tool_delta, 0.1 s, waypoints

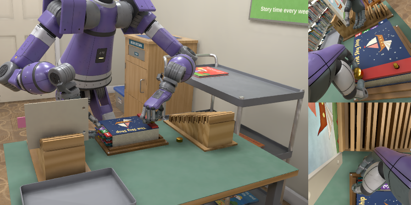R -189 446 1021, 86 50 -11, -49 87 6, 27, tips 15 26 124, 21 68 125, 4 68 125, -12 69 122. L 13 465 1154, 1 100 1, 70 -2 71, 18, tips 17 -24 107, 17 -70 107, 6 -43 73, -10 -40 65. Base. Camera 538, 1 31 95, 100 -4 0

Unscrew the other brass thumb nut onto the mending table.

R500500500501500500501t500500500i500501500m500499500r500500500 L500498499500499585501t500500500i500500500m500500500r500500500 B500501500
